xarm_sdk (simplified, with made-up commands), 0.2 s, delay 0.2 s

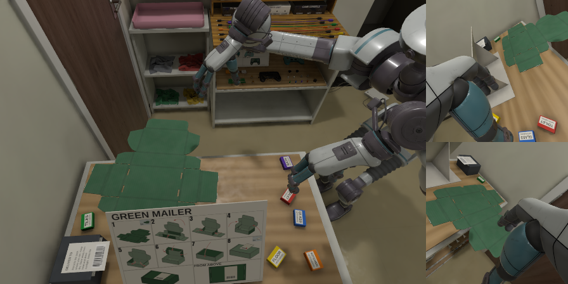R 752 -286 256, 0 0 -100, 100 0 0, 119, tips 21 -14 152, 30 130 154, 6 130 155. L 685 153 253, 0 1 -100, -96 27 0, 89, tips 22 -3 153, 30 -112 155, 6 -112 154. Base. Camera 1058 320 818, -26 -55 -79, -91 42 1
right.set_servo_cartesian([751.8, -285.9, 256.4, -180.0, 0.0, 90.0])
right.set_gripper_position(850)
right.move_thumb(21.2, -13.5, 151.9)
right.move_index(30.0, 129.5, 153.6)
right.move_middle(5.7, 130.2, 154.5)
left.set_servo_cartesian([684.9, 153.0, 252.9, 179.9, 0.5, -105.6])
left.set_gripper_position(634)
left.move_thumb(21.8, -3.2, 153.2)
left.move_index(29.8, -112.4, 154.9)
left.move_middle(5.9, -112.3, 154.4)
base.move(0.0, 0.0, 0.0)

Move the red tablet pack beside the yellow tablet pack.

left.set_servo_cartesian([671.7, 123.8, 208.8, 179.9, 0.1, -119.7])
left.set_gripper_position(401)
left.move_thumb(21.8, -20.8, 153.2)
left.move_index(29.7, -94.7, 154.9)
left.move_middle(5.9, -94.9, 154.4)
